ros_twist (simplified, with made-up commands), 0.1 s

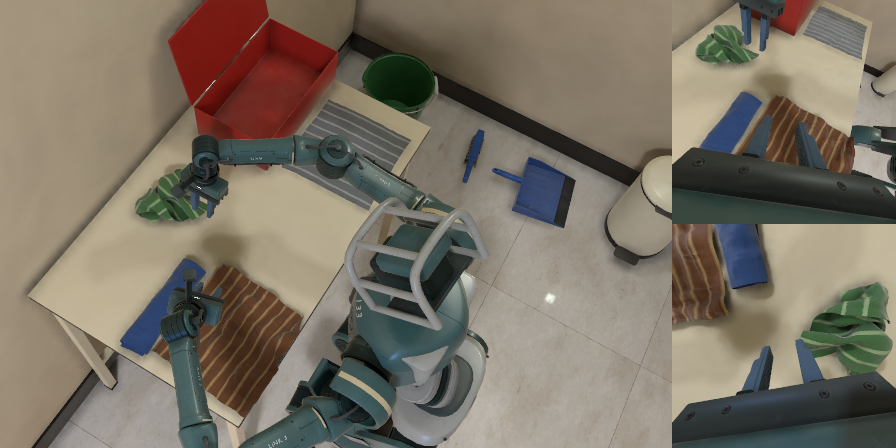R 609 -42 96, 0 20 -98, 100 2 0, 33. L 447 158 173, 19 -68 -71, -97 -26 -1, 33. Base. Camera -38 643 1758, 18 -44 -88, -86 -50 7

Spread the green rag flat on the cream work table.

right_twist: {linear: {x: 0.000, y: 0.000, z: 0.000}, angular: {x: 0.00, y: 0.00, z: 0.00}}
right_gripper: {position: 0.033}
left_twist: {linear: {x: 0.000, y: 0.000, z: 0.000}, angular: {x: 0.00, y: 0.00, z: 0.00}}
left_gripper: {position: 0.033}
cmd_vel: {linear: {x: 0.075, y: -0.139}, angular: {z: 0.00}}
